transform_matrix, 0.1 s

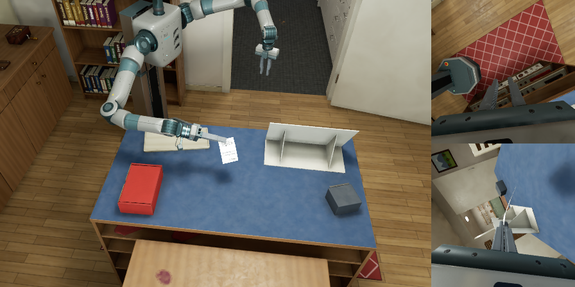R 760 -501 231, 88 42 -24, -42 40 -82, 0. L 678 167 189, 0 0 -100, 100 4 0, 28. Base. Camera 1309 -1556 1429, -34 61 -72, 87 49 1
right matrix: 0.248 -0.415 0.875 0.760 -0.817 0.397 0.419 -0.501 -0.521 -0.819 -0.241 0.231; gripper: 0.000
left matrix: -0.039 0.999 0.001 0.678 0.999 0.039 0.000 0.167 0.000 0.001 -1.000 0.189; gripper: 0.028
base: 0.000 0.000 0.000

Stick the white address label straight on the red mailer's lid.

right matrix: 0.248 -0.415 0.875 0.761 -0.816 0.397 0.420 -0.502 -0.522 -0.818 -0.241 0.231
left matrix: -0.039 0.999 0.000 0.678 0.999 0.039 0.001 0.167 0.001 0.000 -1.000 0.189
base: -0.059 -0.026 0.009
